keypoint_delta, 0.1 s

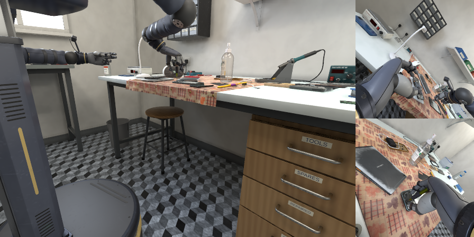R -8 39 985, 15 99 1, 99 -15 -1, 22, tips 15 28 125, 24 66 125, 6 66 125, -10 40 66, -21 39 60. L -383 -48 1110, 97 0 -24, -24 0 -97, 35, tips 15 -22 124, 24 -72 125, 6 -72 125, -10 -40 66, -22 -39 59. Base. Camera 856, 0 29 96, 100 0 0

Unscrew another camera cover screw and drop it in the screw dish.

R501505500509498498488502499t500506500i500496500m500496500r500500500l500500500 L501500501500501503498501495t500500500i500500500m500500500r500500500l500500499 B500500500
